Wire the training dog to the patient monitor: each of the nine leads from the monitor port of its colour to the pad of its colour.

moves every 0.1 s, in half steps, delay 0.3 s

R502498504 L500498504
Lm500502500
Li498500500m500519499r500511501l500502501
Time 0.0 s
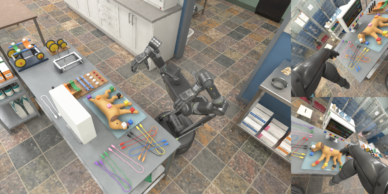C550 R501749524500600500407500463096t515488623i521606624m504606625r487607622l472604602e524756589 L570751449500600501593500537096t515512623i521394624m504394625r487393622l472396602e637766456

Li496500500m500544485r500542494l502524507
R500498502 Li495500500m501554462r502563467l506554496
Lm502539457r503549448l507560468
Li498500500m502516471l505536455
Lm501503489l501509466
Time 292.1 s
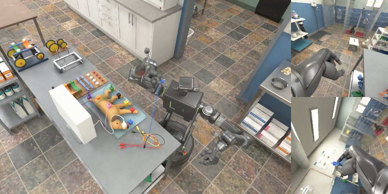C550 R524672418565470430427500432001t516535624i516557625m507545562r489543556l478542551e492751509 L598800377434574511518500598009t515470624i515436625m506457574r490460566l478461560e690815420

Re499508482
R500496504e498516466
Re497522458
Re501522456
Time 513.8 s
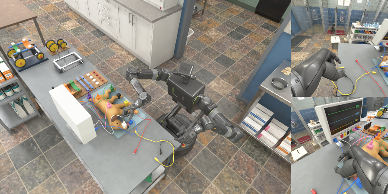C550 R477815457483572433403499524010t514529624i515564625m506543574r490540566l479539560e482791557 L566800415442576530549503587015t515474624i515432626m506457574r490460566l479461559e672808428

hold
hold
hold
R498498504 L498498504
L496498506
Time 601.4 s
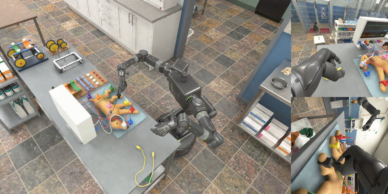C550 R454840550450568447568493427001t513535624i516557626m507545563r490543556l478542551e507817651 L527800433452574547570500571015t515474624i515432626m506457574r490460566l479461559e632809415

hold
R498510504t507526489i506472486
R496512506t507527489i506471486
R494514506
R494518506
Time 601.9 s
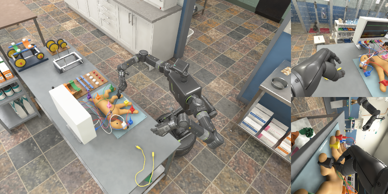C550 R454841550449568447568493427001t513535624i516557626m507545563r490543556l478542551e507817651 L527800432452574547570500571015t515474624i515432626m506457574r490460566l479461559e632809415

R494520506
R494520506
R492520507
R492520507
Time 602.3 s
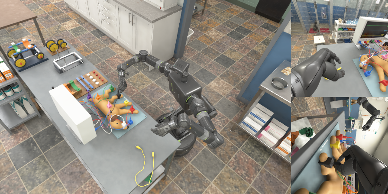C550 R454841550449567446568493427000t513536624i516558626m507545563r490543556l478542551e508818651 L527800432452574547570501571015t515474624i515432626m506457574r490460566l479461559e632809415

R492520505
R494520502
R496520502
R498520502
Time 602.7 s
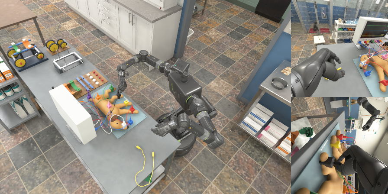C550 R454842551449567446568493427000t512537624i516558626m507545563r490543556l478542551e508818651 L527800432452574547570501571015t515474624i515432626m506457574r490460566l479461559e632809415

R498520506
hold
R496518506
R494516504
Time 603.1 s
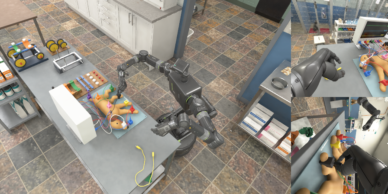C550 R454842551449567446568493427000t512537624i516558626m507545563r490543556l478542551e508818651 L527800433452574547570501571015t515474624i515432626m506457574r490460566l479461559e632809415

R494516502t509524490i506470485
hold
hold
hold
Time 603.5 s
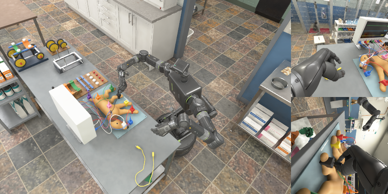C550 R454842551449567446568493427000t511537624i516558626m507545563r490543556l478542551e508818652 L527800432452574547570501571015t515474624i515432626m506457574r490460566l479461559e632809415

R496516504
hold
R496518504
R498520506
hold
R500520506
R500522504
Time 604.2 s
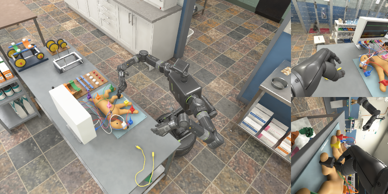C550 R454842551449567446568493427000t512537624i516558626m507545563r490543556l478542551e508818652 L527799433452574547570501571015t515474624i515432626m506457574r490460566l479461559e632809415

R496522502
R494522500t507526489
R492520499
R490520499
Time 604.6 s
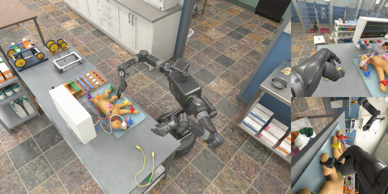C550 R454842551449567446568493427000t511537624i516558626m507545563r490543556l478542551e508818652 L527799433452574547570501571015t515474624i515432626m506457574r490460566l479461559e632809415

R490520503
hold
R494520504
hold
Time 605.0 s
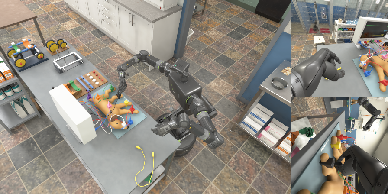C550 R454842551449567446568493427000t510537623i516558626m507545563r490543556l478542551e508818652 L527799433452574547570501571015t515474624i515432626m506457574r490460566l479461559e632809415

hold
R494518504
R494518506
hold
R494520506
R496520506
R497520508
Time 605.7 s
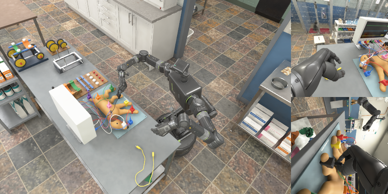C550 R454843551449567446568493427000t509538623i516558626m507545563r490543556l478542551e508818652 L527799432452574547570501571015t515474624i515432626m506457574r490460566l479461559e632809415

R499520508
R498520506
R494520502
R492518501
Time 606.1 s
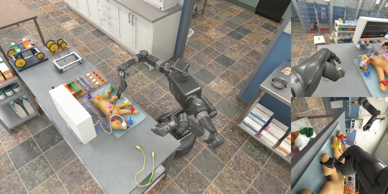C550 R454843551449567446568493427000t509538623i516559626m507545563r490543556l478542551e508818652 L527799432452574547570501571015t515474624i515432626m506457574r490460566l479461559e632809415

R490518499
R490516501
R490516503
R490516505
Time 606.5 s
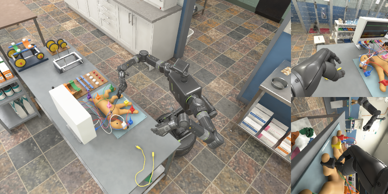C550 R454843551449567446568493427000t509538623i516558626m507545563r490543556l478542551e508818652 L527799433452574547570501571015t515474624i515432626m506457574r490460566l479461559e632809415

R492516505
R494516504
hold
hold
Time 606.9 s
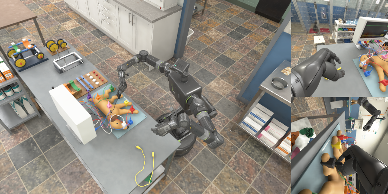C550 R454843551450567446568493427000t509538623i516559626m507545563r490543556l478542551e508818652 L527799433452574547570501571015t515474624i515432626m506457574r490460566l479461559e632809415

R498506502
R502498502
R500496502
R500494502
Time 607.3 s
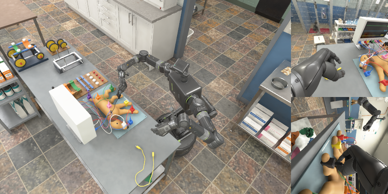C550 R454843551450567446568493427000t509538623i516558626m507545563r490543556l478542551e508818652 L527799433452574547570501571015t515474624i515432626m506457574r490460566l479461559e632809415

hold
hold
R498500504
R496504504
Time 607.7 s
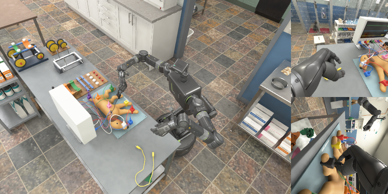C550 R454843551450568447568493427000t511537623i516558626m507545563r490543556l478542551e508818652 L527800433452574547570500571015t515474624i515432626m506457574r490460566l479461559e632809415

R494508504
R494510504
R494514506
R492516507
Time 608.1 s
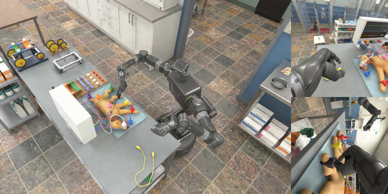C550 R454843551450568447568493427000t511537623i516558626m507545563r490543556l478542551e508818652 L527799433452574547570501571015t515474624i515432626m506457574r490460566l479461559e632809415

R492516507
R492518507
R490518505
R490518503
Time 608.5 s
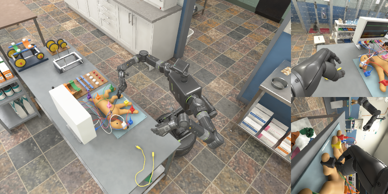C550 R454843551450567446568493427000t510538623i516559626m507545563r490543556l478542551e508818652 L527799432452574547570501571015t515474624i515432626m506457574r490460566l479461559e632809415

R494518502
R496518502
R496518506
hold
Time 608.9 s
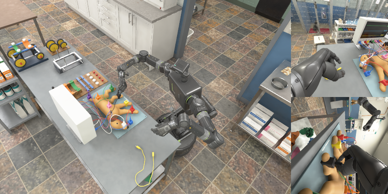C550 R454843551450567446568493427000t510538623i516559626m507545563r490543556l478542551e508819652 L528799433452574547570501571015t515474624i515432626m506457574r490460566l479461559e632809415

R494516506
R492514505
R492514503 L498498502
hold
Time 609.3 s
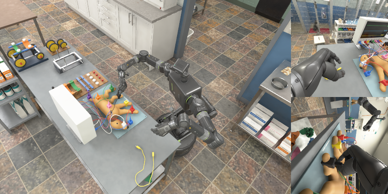C550 R454844551449567446568493427000t509538623i516559626m507545563r490543556l478542551e508819652 L527800432452574547570501571015t515474624i515432626m506457574r490460566l479461559e632809415

hold
R498506502
R502498502
R502496502
R502494502
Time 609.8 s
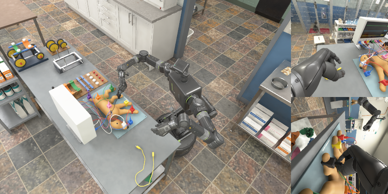C550 R454844551450567446568493427000t510538623i516559626m507545563r490543556l478542551e508819652 L527799433452574547570501571015t515474624i515432626m506457574r490460566l479461559e632809415

hold
hold
Rt505520492i504477490 L505528482500514500500t500497500i500504500
R504492504t502507498i501492498 L507558459502530500500i500505499
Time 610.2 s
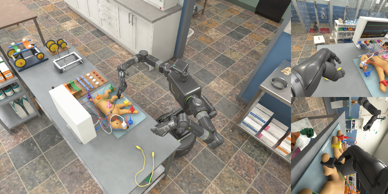C550 R454843551450568447568493427000t511537623i516558626m507545563r490543556l478542551e508818652 L527800432452574547570500571015t515474624i515432626m506457574r490460566l479461559e632809415

R517472513502498506500t500499500i500501500 L508574443502538500500t501487497i501514496m500500498r500500498l500500498
R527452522503494512500t500499500 L508574441502538502500t500498499i500503499m500499500r500500501l501500500
R525454522503486522500t500499500i500501500e517480517 L508574445502538502500t500502501i499496501m500500501r500500501l500500501
R515474513506482530500t501495500i500505500m500500502r500499502l500499501 L509574447502538502500
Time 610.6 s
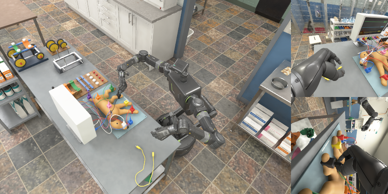C550 R454843551450568447568494427001t511536624i516559626m507545563r490543556l478542551e508818652 L528807428459574553579500561010t515471624i515437625m506457574r490460566l479461559e635810416

R506486506506480534500t502494500i499506499m500499506r500496503l501498505 L505574448502538502500
R504490504508480534500t502495500i499504499m500499504r500499505l500499503 L505576448502538500500
R504486506508478534500t502497501m500498505r500499503l501498503 L507576449500538500500
R504484506506478534500m500499504r500501505l501498503 L507576453500538502500
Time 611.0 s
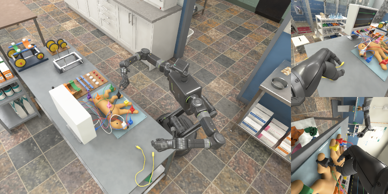C550 R458835555444561444575508434006t512533624i516562626m507545564r490542557l478541552e511815655 L530821417473572564592500539009t515471625i515436625m506456575r490460566l478461560e637813416

R504484506506480534500m499499504 L507578457500536502500
R504486504506480536500i500499500r500501503l500500502 L506576464500534500500
R502486504506480536500i500499500m500500502r500500502 L505564478500522500500
R502486504506478534500l500500501 L503548492e480510499
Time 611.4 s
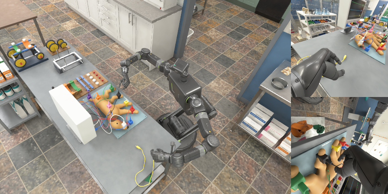C550 R459832555440550438579529446010t514529625i515565625m507543571r490541563l479538557e512815656 L531837407490571570599500514010t515471625i515436625m506457575r490460566l478461560e628817414

R504484504506478534500m500501502l500500501 L504530502
R504484506506480536500r500499501 L502516506
R500486506506480534500
R500486504508480534500
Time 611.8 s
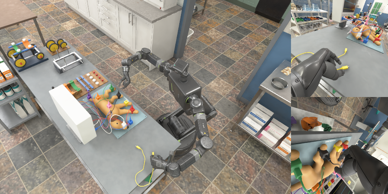C550 R459829555439538431577550459010t514529625i515564625m507543573r490541565l479539558e513814657 L532850403499571571600500501010t515471625i515436625m506457575r490460566l478461560e618821414

R500486502508480534500
R500484502506480536500
R500486504506480536500
R500486504506480534500
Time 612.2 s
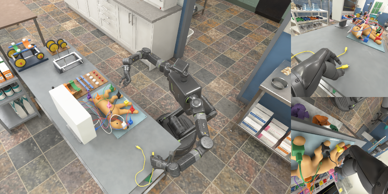C550 R459826556441527424567569472010t514529625i515564625m506543574r490540566l478539559e514814657 L532851403499571571600500501010t515471625i515436625m506457575r490460566l478461560e619822414

R500484504506478534500
R500484504506480534500
R500484504506480536500
R500484504506480536500
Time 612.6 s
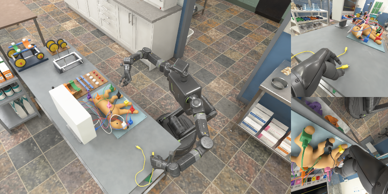C550 R459823556447517417551584484010t514529625i515564625m506543574r490540566l478539559e514814658 L532851403499571571600500501010t515471625i515436625m506457575r490460566l478461560e619822414

R498484504508480534500
R498484502508480534500
R498484502506480534500
R498486504506480534500
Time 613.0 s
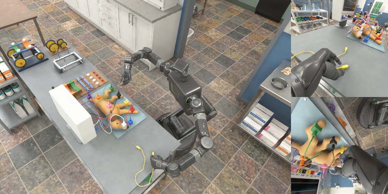C550 R459820556456509411531595494010t514529625i515564625m506543574r490540566l478539559e516814659 L532851403499571571600500501010t515471625i515436625m506457575r490460566l478461560e619822414

R500490504503486522500
hold
hold
hold
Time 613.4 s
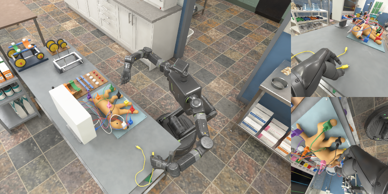C550 R459817556467505406509600502010t514529625i515564625m506543574r490540566l478539559e516814660 L532851403499571571600500501010t515471625i515436625m506457575r490460566l478461560e619822414

hold
hold
hold
L502498500
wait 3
R500492502505492514500
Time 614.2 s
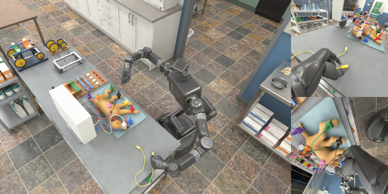C550 R459817556468504405507600502010t514529625i515564625m506543574r490540566l478539559e516814660 L532851403499571571600500501010t515471625i515436625m506457575r490460566l478461560e619822414

R500486504510484525500
R498480504514480531500
R498480506516480531500
R498480504516480531500e492490493
R500482506516478531500e496490496
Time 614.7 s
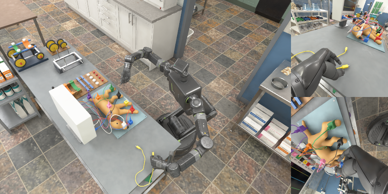C550 R459815556473505404499600505010t514529625i515564625m506543574r490540566l478539559e516814660 L532851403499571571600500501010t515471625i515436625m506457575r490460566l478461560e619822414

R500482506516478531500
R500480506518480531500
R500480506518480531500
R500482506518480531500
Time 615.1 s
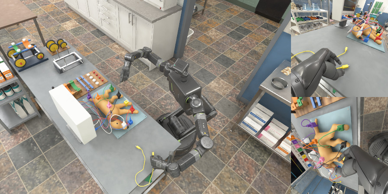C550 R459812557485511402476596514010t514529625i515564625m506543574r490540566l478539559e515812659 L532851403499571571600500501010t515471625i515436625m506457575r490460566l478461560e619822414

R500482506516478531500
R501480508516480531500
R501480508516480531500
R503482508516480529500
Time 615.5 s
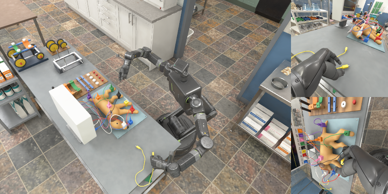C550 R459809558496522402454586521010t514529625i515564625m506543574r490540566l478539559e514811657 L532851403499571571600500501010t515471625i515436625m506457575r490460566l478461560e619822414

R503482508518478529500
R503482510518478531500
R503482510516480531500
R505484510516480531500
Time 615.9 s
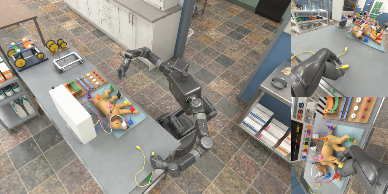C550 R460806559505532405434572521010t514529625i515564625m506543574r490540566l478539559e513811657 L532851403499571571600500501010t515471625i515436625m506457575r490460566l478461560e619822414

R505484512516480531500
R505486512516478531500
R505486512518480531500
R505488512518480531500
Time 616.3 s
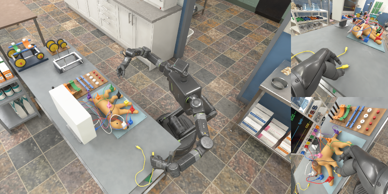C550 R460804561510545411418554518010t514529625i515564625m506543574r490540566l478539559e513810656 L532851403499571571600500501010t515471625i515436625m506457575r490460566l478461560e619822414

R505488514516480531500
R505488514516478529500
R505488514516478529500
R505490514516480531500
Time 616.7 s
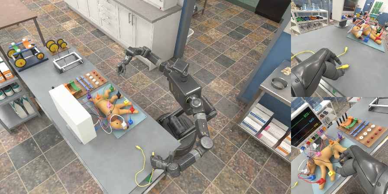C550 R461802563511558419406532511010t514529625i515564625m506543574r490540566l478539559e513810657 L532851403499571571600500501010t515471625i515436625m506457575r490460566l478461560e619822414

R507490514516482529500
R507492512514484525500
R505494508509488515500
hold
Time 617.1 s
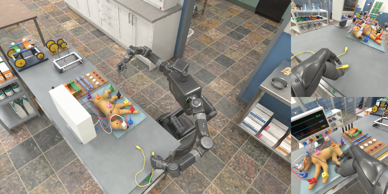C550 R461800566509569428401511499010t514529625i515564625m506543574r490540566l478539559e515810658 L532851403499571571600500501010t515471625i515436625m506457575r490460566l478461560e619822414

hold
hold
L490514525500502500500
L479530543500504498500
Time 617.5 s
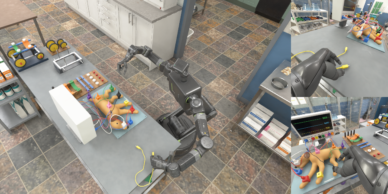C550 R462800568506575434400500491010t514529625i515564625m506543574r490540566l478539559e516810659 L532851403499571571600500501010t515471625i515436625m506457575r490460566l478461560e619822414

L480538539
L491530519
L498520506
L502512504
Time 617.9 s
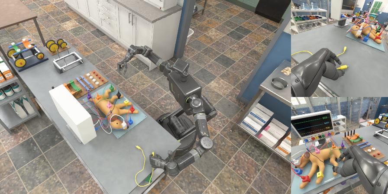C550 R462800568506574434400500491010t514529625i515564625m506543574r490540566l478539559e516810659 L530854407500571571600500500010t515471625i515436625m506457575r490460566l478461560e619823414

L502504502
hold
hold
Lt499494500i500505500
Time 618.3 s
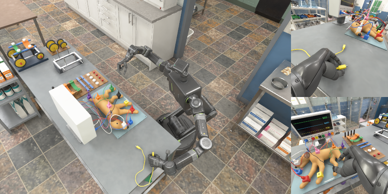C550 R462800568506574434400500491010t514529625i515564625m506543574r490540566l478539559e516810659 L529859409501571571600499499010t515471625i515436625m506457575r490460566l478461560e618824414

L502498502
Lt499493500i500505500
Lt499494499i501505500
Li501505498
L500494502t500486495i502514495m500500497r500500498l501500498
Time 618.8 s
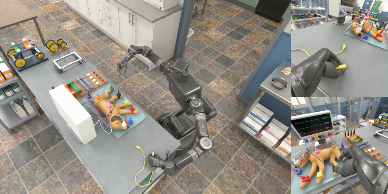C550 R462800568506574433400500491010t514529625i515564625m506543574r490540566l478539559e516810659 L529859409501571571600499499004t516467625i515439626m506457575r490460566l478461560e618825414

L500480502t501481493i503518493r500500497
L500458500t501488496i502511497m500500497r500500497l501500497
L502432500494504504500i502511496m500500497r500500497
L502412504488508507500m500500497r500500497l501500498
